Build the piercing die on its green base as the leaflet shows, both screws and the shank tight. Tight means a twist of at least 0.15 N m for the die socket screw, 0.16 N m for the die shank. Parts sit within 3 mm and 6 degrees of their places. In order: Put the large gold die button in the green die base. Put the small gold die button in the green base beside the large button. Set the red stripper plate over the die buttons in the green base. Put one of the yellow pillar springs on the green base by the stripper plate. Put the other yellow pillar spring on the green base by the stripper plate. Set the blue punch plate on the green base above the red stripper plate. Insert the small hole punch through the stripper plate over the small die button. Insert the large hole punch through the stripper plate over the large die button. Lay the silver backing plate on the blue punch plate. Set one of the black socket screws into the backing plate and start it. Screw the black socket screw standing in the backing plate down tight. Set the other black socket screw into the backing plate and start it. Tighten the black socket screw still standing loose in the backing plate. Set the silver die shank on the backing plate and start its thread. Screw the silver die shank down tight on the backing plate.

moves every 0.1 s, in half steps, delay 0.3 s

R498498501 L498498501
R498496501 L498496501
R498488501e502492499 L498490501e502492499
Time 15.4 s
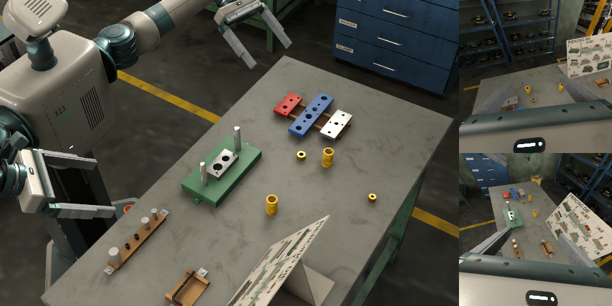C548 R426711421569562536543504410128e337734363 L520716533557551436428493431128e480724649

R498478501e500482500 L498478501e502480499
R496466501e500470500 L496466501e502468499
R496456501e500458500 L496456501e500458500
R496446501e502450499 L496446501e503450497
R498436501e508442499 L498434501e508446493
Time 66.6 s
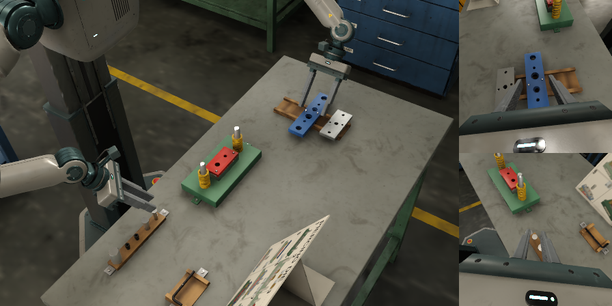C548 R435784464558580515525500403027e321706422 L554797562463576447418500558071e526702648

hold
L498498501500500500471
hold
hold
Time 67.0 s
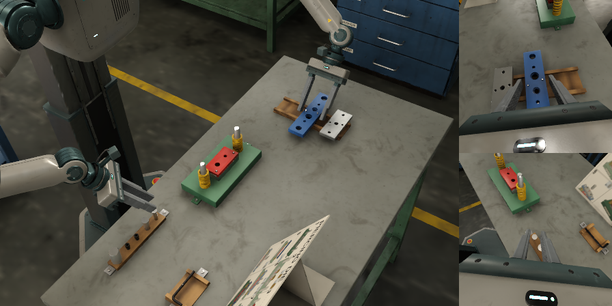C548 R435784464558580515525500403027e321706422 L553799561463576447418500558071e526702647

hold
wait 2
L488476493e506482506
L476454485
L451428465
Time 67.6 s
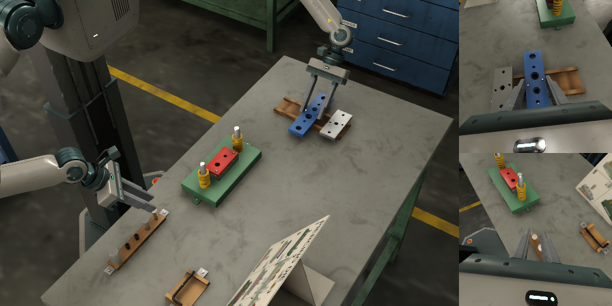C548 R435784464558580515525500403027e321706422 L553799561463576447418500558054e526703647

L431412449
L411408436
L404412429
L399420425
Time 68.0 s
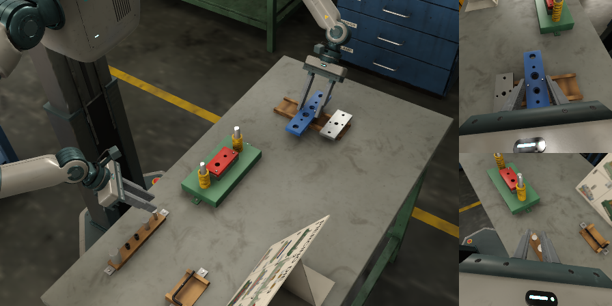C548 R436784464558580515525500403027e321706421 L548792557463577448418500558054e527697651

L398428423e513474487
L395434423e517476475
L394436421e520478465
L392440422e521486458
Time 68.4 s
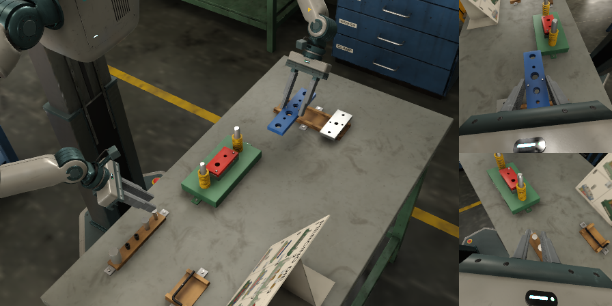C548 R435784464558580515525500403027e321706421 L532780545464577448418500557054e528691652

L391442420e523488447
L390446421e525488439
L390448421e525490429
L387454421e524496420
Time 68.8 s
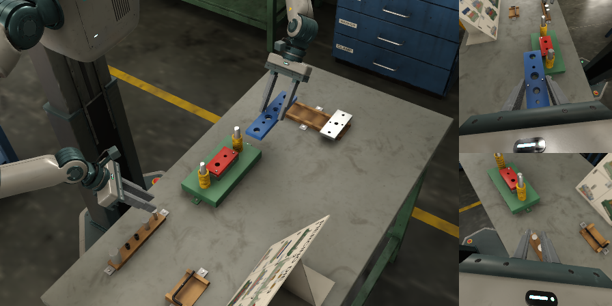C548 R435784464558580515525500403027e321706421 L515771532464577448418500557054e531688646

L388460420e522502409
L388470420
L393482424
L410504439
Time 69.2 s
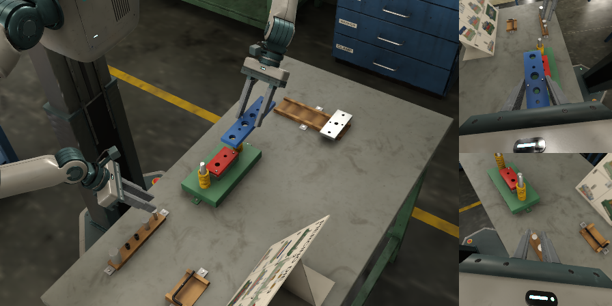C548 R435784464558580515525500403027e321706421 L497765519464577448418500557054e535687634

L434524457
L461532477
L484530494
L497516502
